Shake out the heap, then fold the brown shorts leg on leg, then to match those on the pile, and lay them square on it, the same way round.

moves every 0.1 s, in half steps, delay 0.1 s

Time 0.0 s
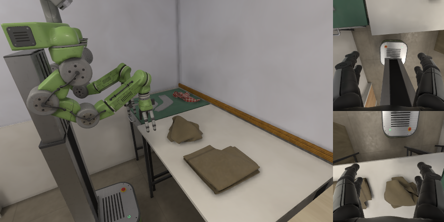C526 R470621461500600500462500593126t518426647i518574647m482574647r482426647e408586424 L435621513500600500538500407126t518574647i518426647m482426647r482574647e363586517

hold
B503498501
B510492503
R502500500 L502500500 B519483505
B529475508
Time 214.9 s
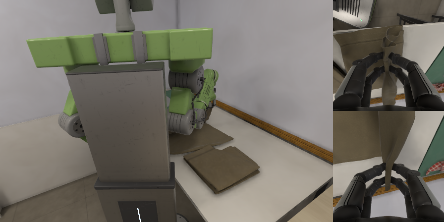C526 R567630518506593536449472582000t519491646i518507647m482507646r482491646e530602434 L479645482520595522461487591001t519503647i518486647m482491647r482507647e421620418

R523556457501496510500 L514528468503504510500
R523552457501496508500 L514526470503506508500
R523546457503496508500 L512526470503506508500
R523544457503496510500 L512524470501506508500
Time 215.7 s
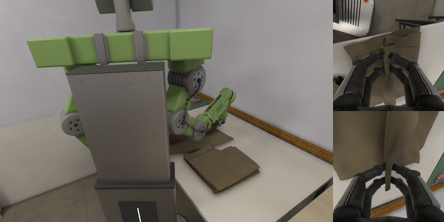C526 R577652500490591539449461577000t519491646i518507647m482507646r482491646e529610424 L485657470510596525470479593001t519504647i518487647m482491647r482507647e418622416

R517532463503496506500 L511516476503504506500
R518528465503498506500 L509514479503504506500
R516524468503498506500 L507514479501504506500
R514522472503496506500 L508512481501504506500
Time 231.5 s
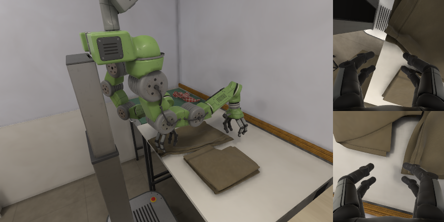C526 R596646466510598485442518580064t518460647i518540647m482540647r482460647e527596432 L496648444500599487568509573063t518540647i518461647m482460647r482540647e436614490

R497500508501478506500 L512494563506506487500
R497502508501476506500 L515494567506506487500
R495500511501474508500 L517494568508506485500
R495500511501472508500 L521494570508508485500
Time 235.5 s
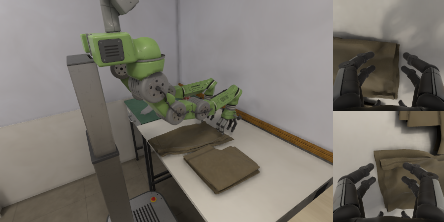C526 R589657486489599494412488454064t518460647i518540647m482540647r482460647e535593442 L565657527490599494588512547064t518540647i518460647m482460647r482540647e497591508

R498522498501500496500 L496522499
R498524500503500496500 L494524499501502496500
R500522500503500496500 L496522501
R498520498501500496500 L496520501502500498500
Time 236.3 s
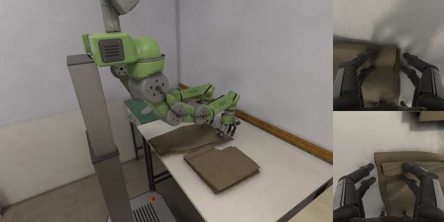C526 R590665487494600497412493453064t518460647i518540647m482540647r482460647e533599441 L564665527493600497588507546063t518540647i518460647m482460647r482540647e494597507

hold
hold
hold
R496498501
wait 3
R498500498 L498500498
R498504498 L498502498
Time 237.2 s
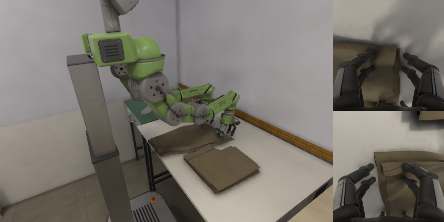C526 R590665487494600497412493453064t518460647i518540647m482540647r482460647e533599441 L564665527494600497588507546064t518540647i518460647m482460647r482540647e494597507

R498506498 L498504500
R496504499 L498504500
R496504499
R498506498 L496502499
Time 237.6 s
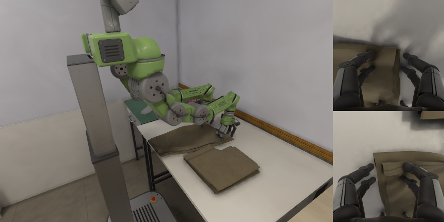C526 R590666487494600497412493453064t518460647i518540647m482540647r482460647e533599441 L564666528494600497588507546064t518540647i518460647m482460647r482540647e494598507

R498506498 L496502499
L498502498
R496508497 L500502498
Ri500499500 L498504498
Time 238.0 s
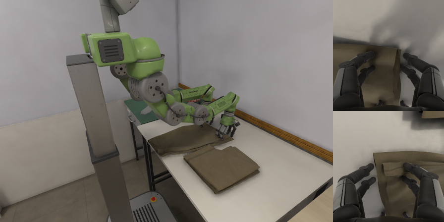C526 R590667487494600497412494453064t518460647i518540647m482540647r482461646e533599441 L564667527494600497588507546063t518540647i518460647m482460647r482540647e494598507

hold
L498500500
Rr500498501
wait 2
Rt500505500i500495500m500495500r500505501 Lt500495500i500505500m500505500r500495500
Rr500505500
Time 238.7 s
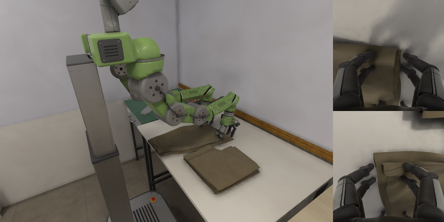C526 R590667487495600498412494453064t518460647i518540647m482540647r482461646e532599440 L564667527494600497588507546063t518540647i518460647m482460647r482540647e494598507

Rt500505500i500495500m500495500 Lt500495500i500505500m500505500r500495500
Rt500505500i500495500m500495500r500505500 Lt500495500i500505500m500505500r500495500
Rt500505500i500495500m500495500r500505500 Lt500495500i500505500m500505500r500495500
Rt500505500i500495500m500495500r500505500 L498502498t500495500i500505500m500505500r500495500
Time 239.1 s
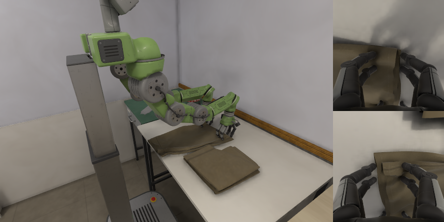C526 R590667487495600498412494453056t518466647i518537647m482537647r482463646e533599440 L564667528494600497588507546052t518534647i518465647m482465647r482535647e494598507

Rt500505500i500495500m500495500 Lt500495500i500505500m500505500r500495500
Rt500505500i500495500m500495500r500505501 L500504498t500495500i500505500m500505500r500495500
Rt500505500i500495500m500495500r500505501 Lt500495500i500505500m500505500r500495500
R498508498t500505500i500494500m500495500r500505500 Lt500495500i500506500m500505500r500495500
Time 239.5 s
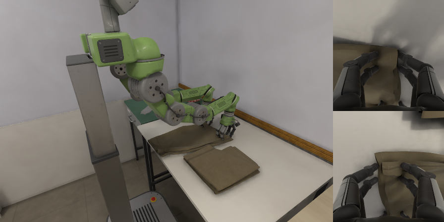C526 R590667487495600497412494453048t518470647i518535647m482534647r482466646e533599441 L564667527494600497588507546042t518528647i518470647m482469647r482531647e494598507

Rt500506500m500494500r500505500 Lt500495500i500506500m500506500r500495500
Rt500506500i500494500r500506500 L498504500t500495500i500506500m500506500r500495500
Rt500506500m500494500 Lt500495500i500506500m500506500r500495500
Rt500506500i500494500m500494500r500505500 L498506500t500494500i500506500m500506500r500495500
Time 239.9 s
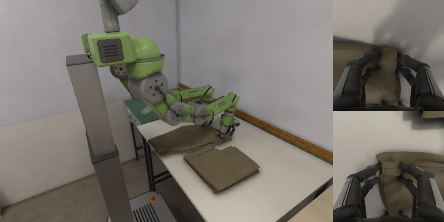C526 R590667487494600498412494453037t518478647i518531647m482531647r482471647e533599441 L564667527494600497588507546031t518522647i518475647m482473647r482526647e495598507

Rt500506500i500494500m500494500r500505500 L498506500t500494500i500507500m500506500r500494500
Rt500506500i500494500m500494500r500505500 Lt500494499i500507499m500507499
Rt500506500i500494500m500494500r500505500 L498506500t500493499i500508499m500507499r500494499
Rt500506500i500493500m500494500r500505500 Li500508499m500507499r500494499
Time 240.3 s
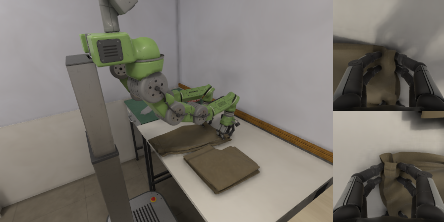C526 R590667487494600497412493453026t518485647i518528647m482528647r482476647e533599441 L564667527494600497588507546022t518516647i518478648m482476647r482522647e495598507

Rt500506499i500493499m500493499r500506499 L498504500t500494500r500494500
Rt500506499i500493499r500506499 Lt500495500i500501499m500506500r500495500
Rt500506499i500498499m500493499r500505500 Lt500494500m500506500r500494500
Rt500506500r500505501 Lt500494499m500506499r500493499
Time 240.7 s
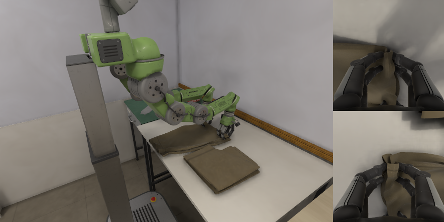C526 R590667487494600497412493453017t518491647i518525647m482524647r482481646e533599441 L564667527494600497588507546013t518511647i518482647m482480647r482517647e495598507

Rt500505500r500505500 Lt500493499m500502499r500493499
Rt500506500i500499500m500499500r500506500 Lt500493499r500494499
Rt500505499i500499500r500507499 Lr500494500
Ri500499500m500499500 Li500501500
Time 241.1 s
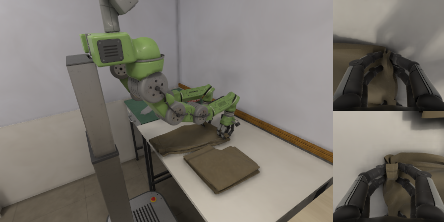C526 R590667487494600497412493453014t518496648i518526647m482523647r482486647e533599441 L564667527494600497588507546008t518504647i518481647m482480647r482512647e495598507

Ri500499500m500499500r500507500 Li500501500m500502500r500494500
Ri500499500r500506500 L496506499t500497499r500493499
R496510497r500507499 Lm500502499r500493499
Ri500499500m500499500r500508499 Lr500493499
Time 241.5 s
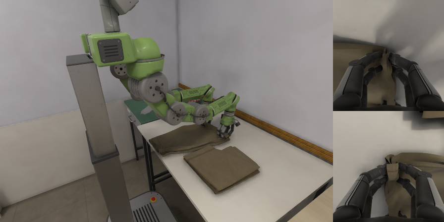C526 R590667487494600497412493453013t518498648i518527647m482524647r482491648e533599441 L564667527494600497588507546007t518503647i518480647m482479647r482508648e495598507

Ri500499500r500508499 Li500502499m500503499r500497498
Rt500511494i500485495m500484495r500517491 Lt501489494i500517494m500517494r500484491
Rt500521488i500470489m500470488r500529481 Lt501480488i500530486m500531486r500471482
R495508495t500525482i500461481m500460480r500536472 Lt500474483i500538479m500538479r500465475
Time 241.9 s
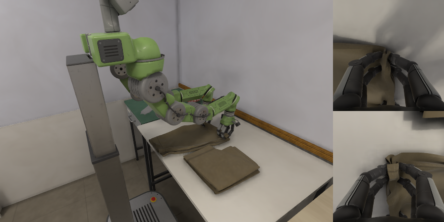C526 R590667487494600497412494453010t518500646i518526646m482524646r482496648e533599441 L564667527494600497588507546005t518501647i518481646m482481646r482504646e494598507

Rt500522485i500464483m500463482r500532476 Lt500475483
Rm500465483 Lm500535481
Rr500530478
hold
hold
R496510497
hold
hold
L498506500
R498508496
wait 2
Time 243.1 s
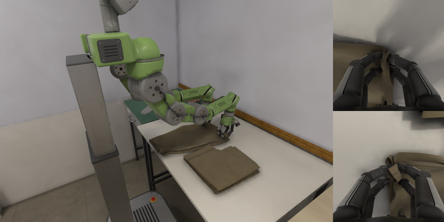C526 R590667487494600497412494453003t518504644i518523645m482520645r482500644e533599441 L564667527494600497588507546002t518500646i518482646m482484645r482501645e495598507

R498510496
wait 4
R496508497
hold
L496504501
R498510496
hold
hold
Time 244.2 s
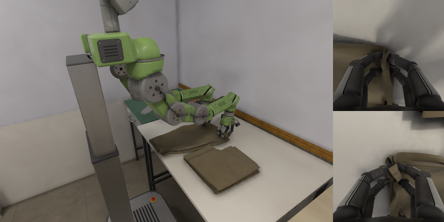C526 R590667487494600497412494453003t518504644i518523645m482520645r482500644e533599441 L564667527494600497588507546002t518500646i518482646m482484645r482501645e495598507

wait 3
R493502495500500498500 L494498501502500498500
R491494491499500496500 L492490497503500496500
R487484490501500494500 L487480496503500494500
R480476486503500494500 L481472494503500494500
